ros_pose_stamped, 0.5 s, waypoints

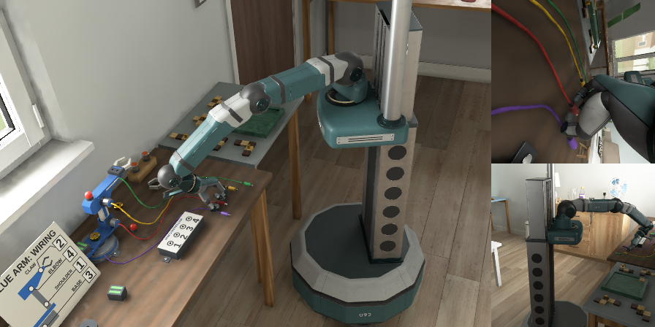R 501 255 719, -48 24 -85, -44 -90 0, 12, tips 17 28 106, 17 66 107, 6 44 74. Base. Camera 294 1569 1896, 7 -79 -61, -100 -1 -9
pose: {position: {x: 0.5006, y: 0.2548, z: 0.7192}, orientation: {x: -0.936, y: 0.218, z: 0.269, w: 0.064}}
gripper: {position: 0.0123}
thumb: {thumb_x: 0.0168, thumb_y: 0.0277, thumb_z: 0.1062}
index: {index_x: 0.0174, index_y: 0.0663, index_z: 0.1070}
middle: {middle_x: 0.0063, middle_y: 0.0436, middle_z: 0.0744}
base: {forward: 0.0000, left: 0.0000, turn_left: 0.000}

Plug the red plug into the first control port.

pose: {position: {x: 0.5007, y: 0.2540, z: 0.7171}, orientation: {x: -0.936, y: 0.217, z: 0.269, w: 0.065}}
gripper: {position: 0.0050}
thumb: {thumb_x: 0.0179, thumb_y: 0.0327, thumb_z: 0.1062}
index: {index_x: 0.0181, index_y: 0.0610, index_z: 0.1077}
middle: {middle_x: 0.0063, middle_y: 0.0436, middle_z: 0.0745}
